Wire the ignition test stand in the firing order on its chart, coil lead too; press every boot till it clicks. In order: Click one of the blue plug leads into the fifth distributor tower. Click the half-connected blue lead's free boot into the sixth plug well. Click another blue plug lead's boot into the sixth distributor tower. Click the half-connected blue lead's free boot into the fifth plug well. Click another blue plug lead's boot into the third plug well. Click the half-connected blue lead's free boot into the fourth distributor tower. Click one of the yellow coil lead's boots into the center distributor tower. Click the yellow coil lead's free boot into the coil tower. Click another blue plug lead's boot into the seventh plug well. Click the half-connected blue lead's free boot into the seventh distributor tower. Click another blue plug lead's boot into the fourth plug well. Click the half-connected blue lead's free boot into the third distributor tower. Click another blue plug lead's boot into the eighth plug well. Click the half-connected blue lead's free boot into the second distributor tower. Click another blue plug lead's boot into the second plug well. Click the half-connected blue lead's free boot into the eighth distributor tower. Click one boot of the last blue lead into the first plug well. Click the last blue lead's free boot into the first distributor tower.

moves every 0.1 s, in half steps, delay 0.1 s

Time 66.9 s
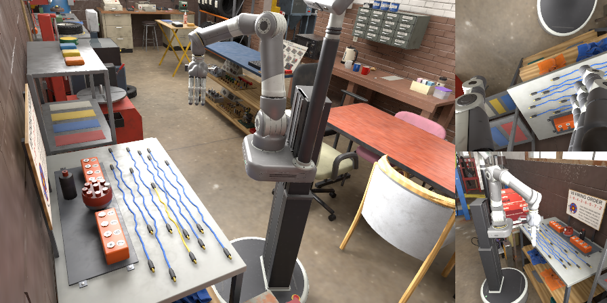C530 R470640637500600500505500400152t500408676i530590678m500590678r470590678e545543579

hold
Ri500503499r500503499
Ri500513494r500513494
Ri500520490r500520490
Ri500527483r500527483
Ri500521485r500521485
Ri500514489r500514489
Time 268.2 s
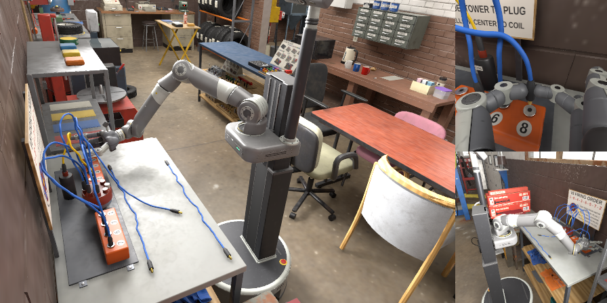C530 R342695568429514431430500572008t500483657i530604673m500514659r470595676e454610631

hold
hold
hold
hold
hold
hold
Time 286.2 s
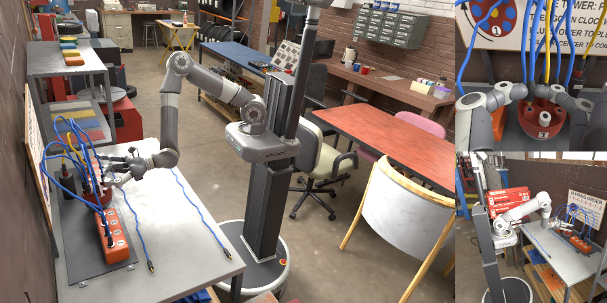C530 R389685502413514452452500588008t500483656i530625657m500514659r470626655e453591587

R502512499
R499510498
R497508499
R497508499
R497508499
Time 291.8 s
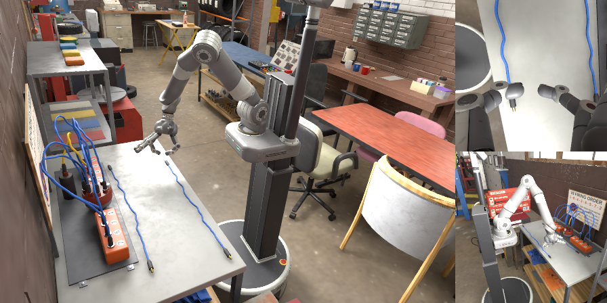C530 R434702584492595471407482467021t500476658i530625657m500521660r470625657e486564555

R516534543556484505500
R512542532549480510500
R507544521539478511500
R504528511523484507500
R499508504509494503500
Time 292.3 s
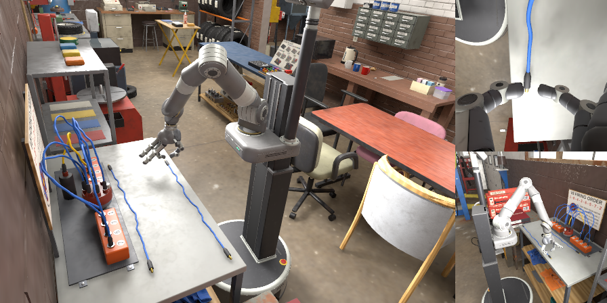C530 R437712593487599507415492448021t500476658i530625657m500521660r470625657e491572537

R499500503
hold
R500504500
R502518499502500499500
R504532499
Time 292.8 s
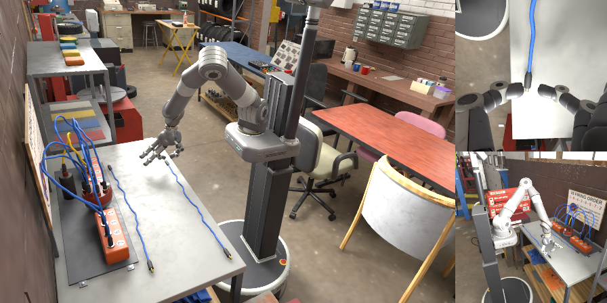C530 R437715593487599508415493448021t500476658i530625657m500521660r470625657e490574536

R502536499
R500532500
R501526502
R500520500
R500516500
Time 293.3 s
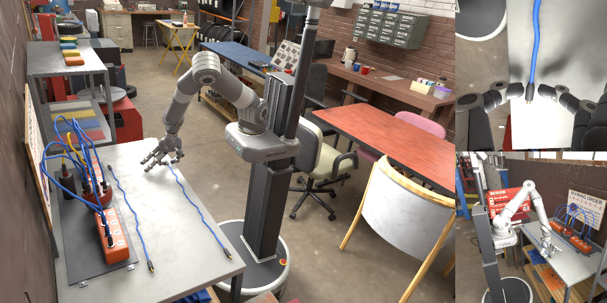C530 R437722593487599509415493448021t500476658i530625657m500521660r470625657e485578536

R500512500
R500506500
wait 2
Rt500505501m500495500
R499502498
Rm500495500
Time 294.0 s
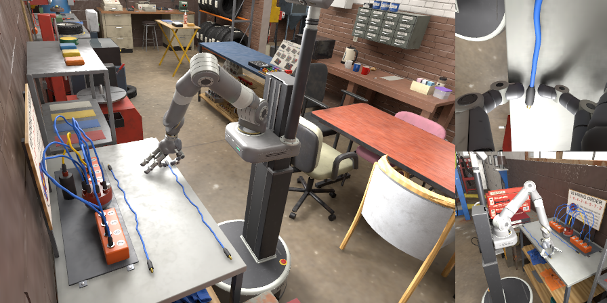C530 R438724593487599509415493448016t500479657i530625657m500519660r470625657e484579536

Rt500503501m500495500
Rt500503501m500495500
Rm500499500
Rt500503497i500497503m500492495r500498502
Rt500508494i500494505m500483489r500495505
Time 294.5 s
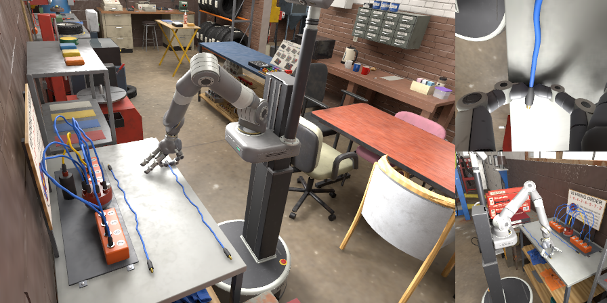C530 R438724593487599509415493448008t500483658i530625657m500515661r470625657e484579536

Rt500513491i500493506m500476484r500491507
Rt500509495i500492506m500483490r500491507
Rt500507497i500492506m500487494r500492506
Rt500505498i500492506m500490496r500492505
Rt500506497i500492505m500489494r500492505
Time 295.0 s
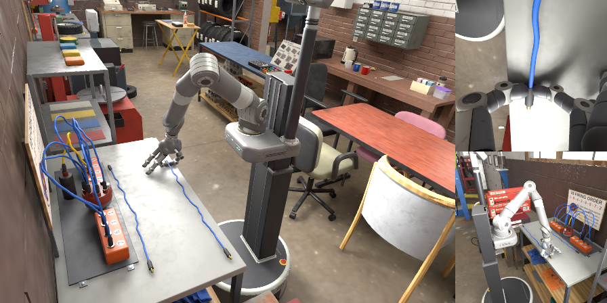C530 R437724593487599508415493448005t500483657i530615665m500512659r470613666e484579536

Rt500508496i500492505m500486492r500492505
Rt500510495i500492505m500484491r500492505
Rt500512493i500492505m500480488r500492505
Rt500513492i500492505m500478486r500493504
Rt500514492i500492505
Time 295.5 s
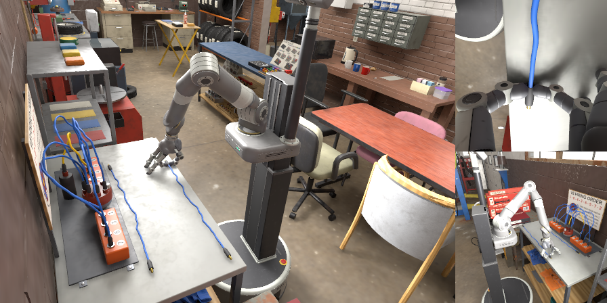C530 R437724593486599508415492448005t500483657i530611668m500512659r470600674e483579536

Rt500515492i500492505m500476485r500497501
Ri500492505
Ri500492505r500497501
Rt500515491i500492505m500475484r500496502
Ri500513490r500514492
hold
Ri500513489r500514491
